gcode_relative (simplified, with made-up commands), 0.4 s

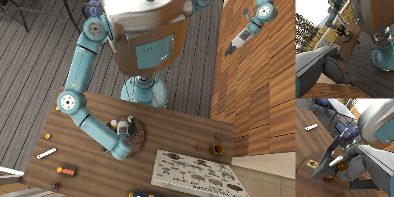R 395 -294 143, 0 0 -100, -92 39 0, 33, tips 15 23 124, 24 70 125, 6 71 125. L 253 380 307, 0 0 -100, -35 94 0, 33, tips 15 -14 124, 15 -80 125, 6 -44 74. Base. Camera 593 -265 1122, -31 16 -94, 40 92 2

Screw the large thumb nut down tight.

T1 G91 G1 X-0.2 Y0.8 Z0.0 A-0.1 B-0.6 C-46.4 S15.7
T1 M100 (thumb) 0.3 8.4 -2.7
T1 M100 (index) -0.4 -5.6 -1.6
T1 M100 (middle) -1.0 -5.0 -1.5
T2 G91 G1 X0.0 Y0.0 Z0.0 A0.0 B0.0 C0.0 S33.4
